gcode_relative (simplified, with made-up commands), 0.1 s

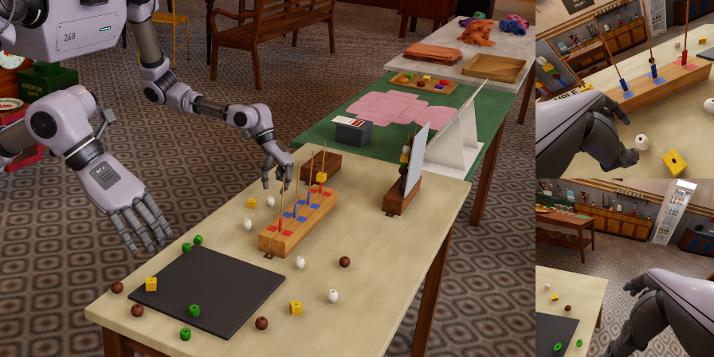R 550 -401 334, 4 37 -93, 97 -23 -6, 96, tips 15 -12 123, 26 105 124, 5 106 125, -16 106 122, -40 102 103. L 441 356 57, 0 -24 -97, -100 -6 2, 25, tips 15 -19 124, 23 -74 125, 5 -44 74, -11 -40 66, -27 -37 59. Base. Camera 1137 -1116 857, -40 81 -43, 88 46 6

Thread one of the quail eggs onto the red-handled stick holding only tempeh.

T2 G91 G1 X-1.1 Y-4.5 Z-12.2 A0.0 B0.0 C0.0 S24.6
